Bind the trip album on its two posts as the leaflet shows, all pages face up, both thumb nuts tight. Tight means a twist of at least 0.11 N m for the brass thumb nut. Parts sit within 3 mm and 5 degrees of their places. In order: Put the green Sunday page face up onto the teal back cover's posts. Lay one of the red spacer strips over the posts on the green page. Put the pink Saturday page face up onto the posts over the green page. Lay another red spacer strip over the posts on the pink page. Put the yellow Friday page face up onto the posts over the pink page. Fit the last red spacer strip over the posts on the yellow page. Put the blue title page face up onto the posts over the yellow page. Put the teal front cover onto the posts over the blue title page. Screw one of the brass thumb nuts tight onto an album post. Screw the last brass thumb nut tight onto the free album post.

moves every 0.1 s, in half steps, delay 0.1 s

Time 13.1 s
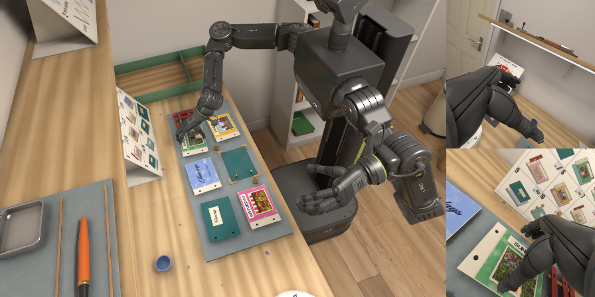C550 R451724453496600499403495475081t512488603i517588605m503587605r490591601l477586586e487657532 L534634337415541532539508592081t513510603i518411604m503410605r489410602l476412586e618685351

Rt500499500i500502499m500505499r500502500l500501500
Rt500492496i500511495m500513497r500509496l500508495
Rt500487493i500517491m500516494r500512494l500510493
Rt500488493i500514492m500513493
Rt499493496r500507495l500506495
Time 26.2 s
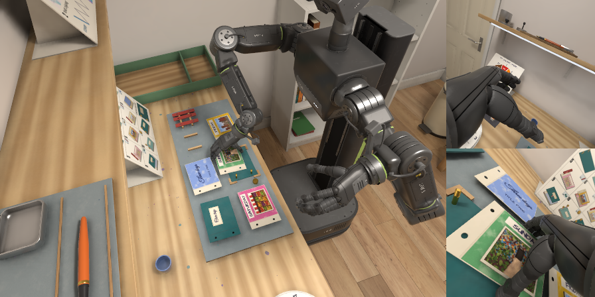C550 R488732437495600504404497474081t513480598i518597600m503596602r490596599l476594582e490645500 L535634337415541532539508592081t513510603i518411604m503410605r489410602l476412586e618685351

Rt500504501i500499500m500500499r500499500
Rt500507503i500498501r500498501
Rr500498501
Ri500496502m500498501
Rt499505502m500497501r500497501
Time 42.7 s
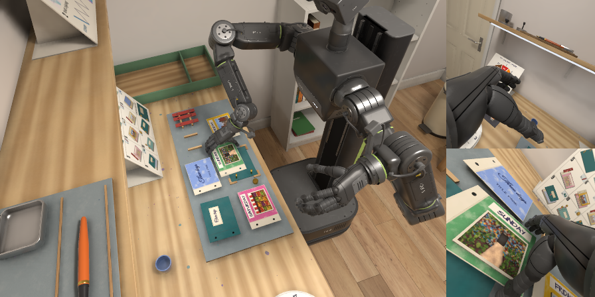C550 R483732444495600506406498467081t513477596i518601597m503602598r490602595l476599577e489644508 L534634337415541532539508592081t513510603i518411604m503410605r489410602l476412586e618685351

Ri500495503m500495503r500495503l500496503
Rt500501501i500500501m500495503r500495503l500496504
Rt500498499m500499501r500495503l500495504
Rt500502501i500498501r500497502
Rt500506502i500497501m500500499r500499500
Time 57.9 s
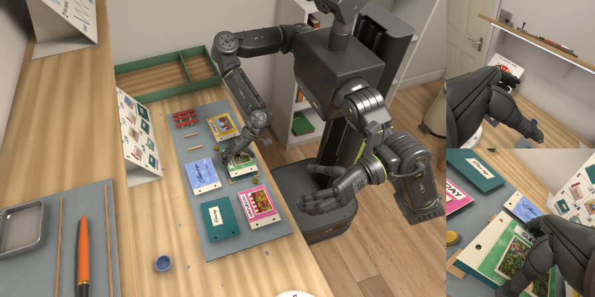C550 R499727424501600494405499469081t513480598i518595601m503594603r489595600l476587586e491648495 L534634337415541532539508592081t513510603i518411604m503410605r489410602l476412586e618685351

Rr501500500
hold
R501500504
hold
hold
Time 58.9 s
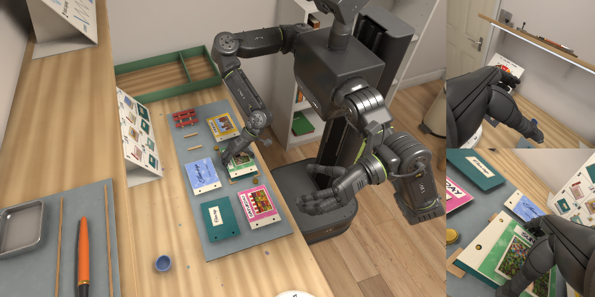C550 R499728425501600494405499469081t513481598i518595601m503594603r489595600l476587586e491649495 L534634337415541532539508592081t513510603i518411604m503410605r489410602l476412586e618685351

R504512502
R502512503e502502493
R501512502
R500510503
R500510503
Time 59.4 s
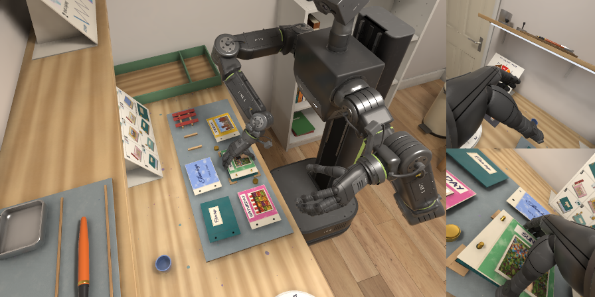C550 R499731424501600493405499469081t513481598i518596601m503594603r489595600l476587586e491650494 L534634337415541532539508592081t513510603i518411604m503410605r489410602l476412586e618685351

R500510503
R501506502
hold
hold
Ri500497501r500499500
Rt499500500i500499500m500499500
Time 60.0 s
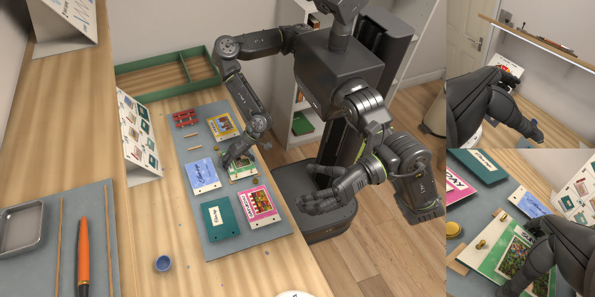C550 R499732424501600494405499469081t513481598i518595601m503595603r489595600l476587586e491651494 L534634337415541532539508592081t513510603i518411604m503410605r489410602l476412586e618685351

Rt500499500i500501500m500501500r500501500
Rt498499499i500501499m500502499r500501499l500501499
Rt501498498i500502499m500502498r500502499l500502499
Rt501497498i500502498m500503498r500503498l500503498
Rt501494496i500507495m500507495r500507495l500506496
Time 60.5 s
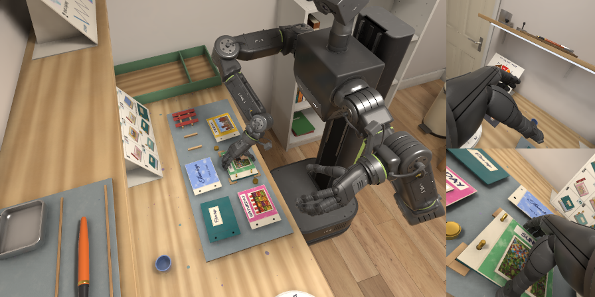C550 R499732424501600494405499469081t513479597i518598600m503596601r489597599l476587586e491651494 L534634337415541532539508592081t513510603i518411604m503410605r489410602l476412586e618685351

Rt500497498r500507495l500509494
Ri500504497l499512491
hold
R501496502
R502486503
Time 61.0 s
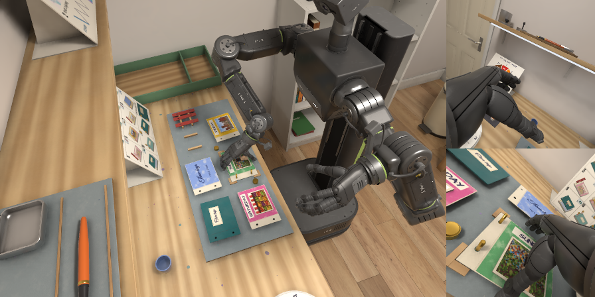C550 R499732424501600494405499469081t513475594i518603595m503603597r489604594l476598578e491651494 L534634337415541532539508592081t513510603i518411604m503410605r489410602l476412586e618685351

R502474503l500502498
R501462504
R500454503e504464505
R501452502e505456504
R501454502e512444496
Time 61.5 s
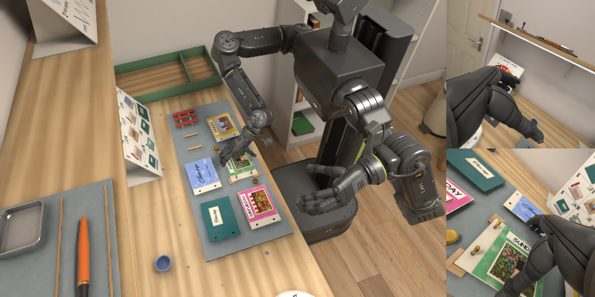C550 R499726425501600493405499469081t513475594i518603595m503603597r489604594l476600576e491648495 L534634337415541532539508592081t513510603i518411604m503410605r489410602l476412586e618685351

R501470502e509462496
R501484502e506478495
Re504494495
hold
hold
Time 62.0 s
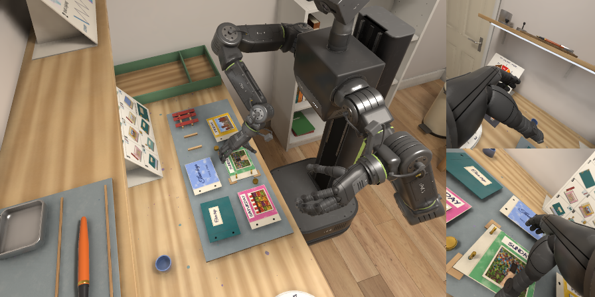C550 R499721425501600494405499469081t513475594i518603595m503603597r489604593l476600576e493640495 L534634337415541532539508592081t513510603i518411604m503410605r489410602l476412586e618685351

hold
Rt499502502i500498502r501499501
Rt500505504i501494505m501496503r500480506l500494505
Rt501510507i502489508m502491506r501446496l503466513
Rt502511506i502488507m502488507r502436474l505440498
Rt500510505m501490506r502453458l505441472
Ri500495502r502481469l504467461
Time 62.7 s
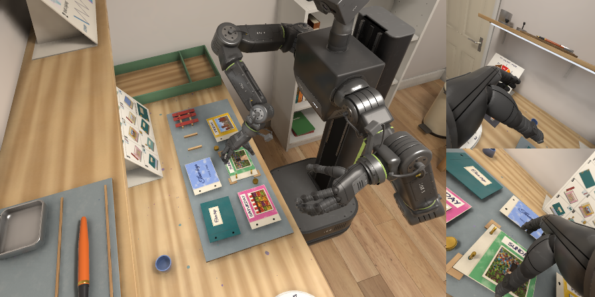C550 R499721424501600494405499469081t514485602i520592603m505594603r490543582l479551585e493640495 L534634337415541532539508592081t513510603i518411604m503410605r489410602l476412586e618685351

Ri500498501l502491476
Rt499501500m500499500r500500497
R499498506t499503501i500494501m500497500r500500496l500501497
R487498517498490501500t500508501i500489501m500492500r500500496l500501497
R474496532498478501500t500513501i500488501m500488500
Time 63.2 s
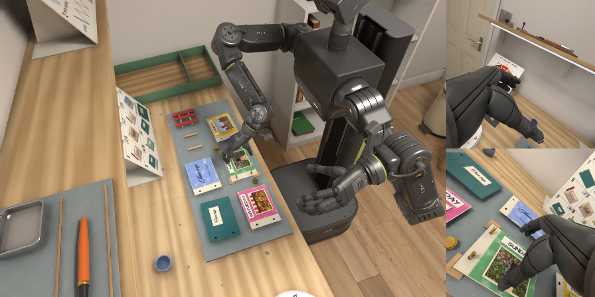C550 R499721425501600494405499469081t512491604i520585605m505588605r492534557l482532552e493640495 L535634337415541532539508592081t513510603i518411604m503410605r489410602l476412586e618685351

R458494548500466503500t500514501i500488500m500488500e476504589
R449494559500460503500t500511500i500489500m500488500e475508612
R443494564500456503500t500511500i500489500m500488500
R441494565500454503500t500512500i500489500m500488500
R443494564500454503500t500512500i500495500m500488500
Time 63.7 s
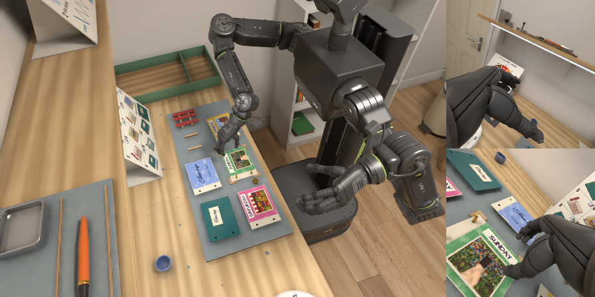C550 R489720435501600493417497445046t513510605i520567606m505569605r492534556l482533550e489641513 L534634337415541532539508592081t513510603i518411604m503410605r489410602l476412586e618685351

R442494562500454503500t500503500i500494500m500495500
R442494562500454503500t500503500m500496500e512494591
R441496565501454502500t500502499i500498499m500498499e514500584
R441498565501454502500t500504499i500498499m500497499r500500498l500500499e515500575
R443498564501454502500t500501500i500499500m500499500r500500499l501500500e516496560
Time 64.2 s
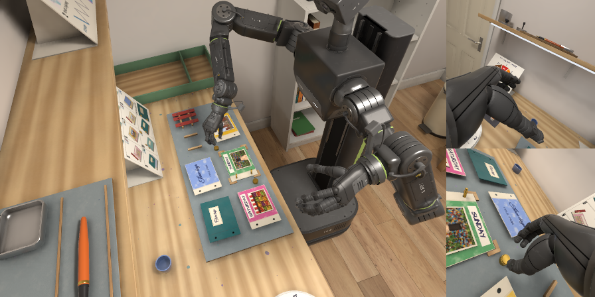C550 R476719449502600494441496420029t513518604i520560605m505560605r492534556l482533550e490639534 L535634337415541532539508592081t513510603i518411604m503410605r489410602l476412586e618685351

R444500563500454503500t500502500i500498500m500499500r500500499l500500499e516486543
R442498560498456504500t500502500r500500499l500500499e512510543
R439500559498456504500t500501500i500501500m500501500r500500501l500500501e509554560
R440502561498456504500t500499500i500501500m500501500
R444504566500452503500
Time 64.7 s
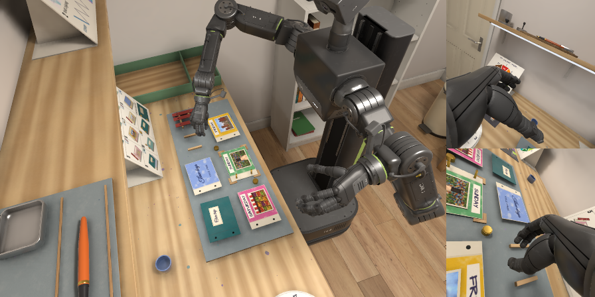C550 R463719461501600495470496405026t513521604i520559605m505559605r492534555l482533549e493641546 L535634337415541532539508592081t513510603i518411604m503410605r489410602l476412586e618685351

R444504566500452503500t500499500
R444506566500452503500
R443506564498452501500
R443508564500452503500
R443508561498454504500
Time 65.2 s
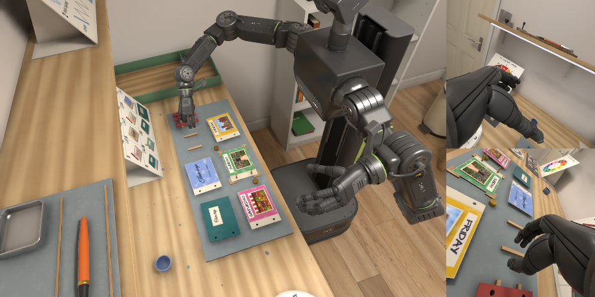C550 R450721475502600495505495400027t513519604i520559605m505560605r492534556l482533550e494658554 L534634337415541532539508592081t513510603i518411604m503410605r489410602l476412586e618685351

R452506553498460504500
R462504543500468503500e486510463
R478502528501480502500e486504471
R491500514501490502500
hold
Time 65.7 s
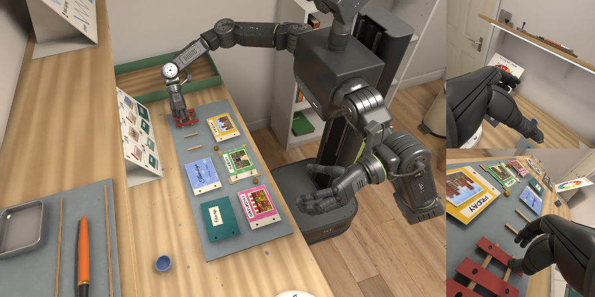C550 R441722485502600494529494405027t513519604i520559605m505560605r492534556l482533550e492663548 L534634337415541532539508592081t513510603i518411604m503410605r489410602l476412586e618685351

hold
hold
R508518504
R515534507
R515536507
R509528506
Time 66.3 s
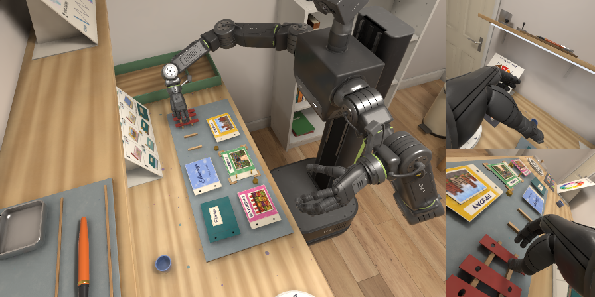C550 R442724485501600495530495405027t513519604i520559605m505560605r492534556l482533550e492664548 L534634337415541532539508592081t513510603i518411604m503410605r489410602l476412586e618685351

R504518502
R501516502
R501514502
R501512502
hold
